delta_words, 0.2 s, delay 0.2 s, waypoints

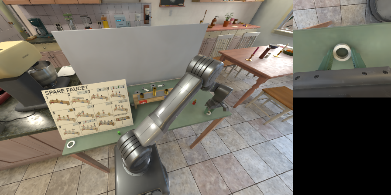R 496 648 467, 0 100 0, -97 0 -25, 42. Base. Head -14 46. Camera 662, 0 72 70, 100 0 0

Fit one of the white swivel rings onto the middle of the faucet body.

R left 31 up 42 away 10 tipaway 0 close 10 B500500500 E497500
